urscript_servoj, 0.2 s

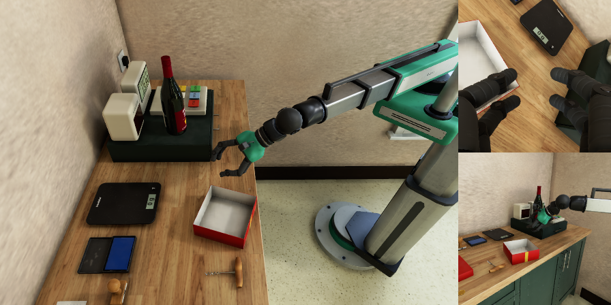R joints -76 108 145 -27 -47 84, 355 852 168, 50 58 -65, 84 -13 53, 37, tips 18 -27 147, 18 26 146, -18 26 147, -18 -26 147. Torso joints 908. Camera -72 1272 811, 49 -52 -70, -72 -69 1
servoj([-1.3188, 0.108, 0.145, -0.4797, -0.8206, 1.4580])
rq_move(180)
set_thumb([0.018, -0.027, 0.147])
set_index([0.018, 0.026, 0.146])
set_middle([-0.018, 0.026, 0.147])
set_ring([-0.018, -0.026, 0.147])
set_torso([0.908])

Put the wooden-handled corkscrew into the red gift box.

servoj([-1.3814, 0.118, 0.155, -0.5156, -0.8758, 1.3945])
rq_move(178)
set_index([0.018, 0.027, 0.146])
set_middle([-0.018, 0.027, 0.147])
set_ring([-0.018, -0.027, 0.147])
